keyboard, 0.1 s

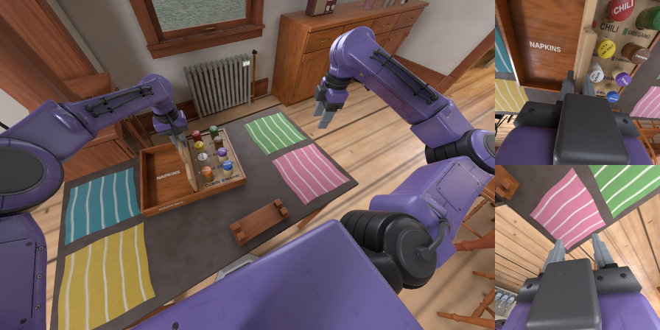R 253 377 459, 1 100 0, 0 0 100, 54. L -251 463 422, 0 100 0, 93 0 36, 16. Base. Head -25 55. Camera 640, 0 82 57, 100 0 0

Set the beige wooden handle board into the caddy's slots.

L> f3 x16
